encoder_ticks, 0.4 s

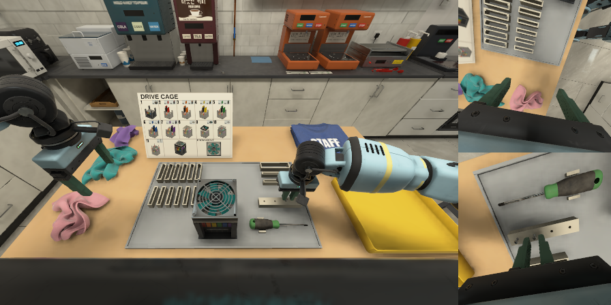R joints 87 48 -95 113 -106 79 -112, 400 -211 66, 1 0 -100, 1 100 1, 17. L joints 137 70 -121 122 -79 86 -42, 366 347 244, 0 1 -100, -100 1 0, 93. Torso joints 500. Base. Head 0 46. Camera 117 0 586, 69 0 -72, 0 -100 0
3034,2592,972,3338,842,2951,772,17,3604,2843,669,3436,1144,3030,1571,93,500,0,0,2048,2049,2572

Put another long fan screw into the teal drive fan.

3023,2589,968,3327,834,2939,770,17,3604,2843,669,3436,1144,3030,1571,93,500,0,0,2048,2050,2571
